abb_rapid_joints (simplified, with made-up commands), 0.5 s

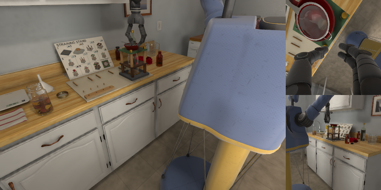R joints 149 28 -121 122 -62 40 -12, 587 -88 1204, 5 0 -100, -97 -24 -5, 30, tips 0 -27 177, 15 25 178, -15 25 178. Torso joints 622. Base. Camera -36 776 1426, 48 -71 -52, -84 -54 -2
MoveAbsJ [149.1,27.7,-120.7,122.5,-62.3,40.0,-12.4], v10, fine, tool0;
g_MoveTo 29.7;
Set_thumb [0.0,-26.9,177.2];
Set_index [15.2,25.3,177.9];
Set_middle [-15.2,25.4,178.1];
Set_torso [622.1];
Set_base [0.0,0.0,0.0];

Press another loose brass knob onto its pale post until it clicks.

MoveAbsJ [152.3,36.5,-122.3,127.6,-67.4,40.2,-17.9], v200, fine, tool0;
Set_index [15.2,25.2,178.0];
Set_middle [-15.2,25.2,178.1];
Set_torso [623.3];
Set_base [0.0,0.1,0.0];
